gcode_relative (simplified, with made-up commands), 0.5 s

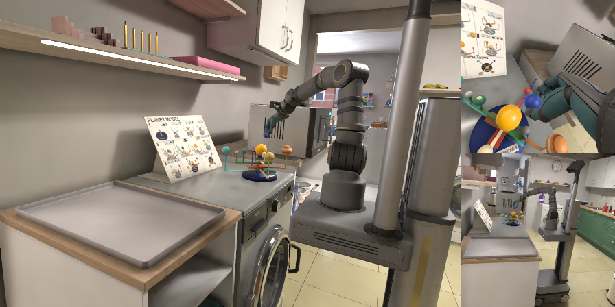R 441 -303 206, 28 20 -94, 59 -81 0, 24, tips 13 20 104, 17 58 105, 4 56 106. Base. Camera -14 936 348, 45 -87 -18, -88 -47 5

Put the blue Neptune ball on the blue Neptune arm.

G91 G1 X27.0 Y-27.1 Z-8.5 A0.0 B0.0 C0.0 S9.4
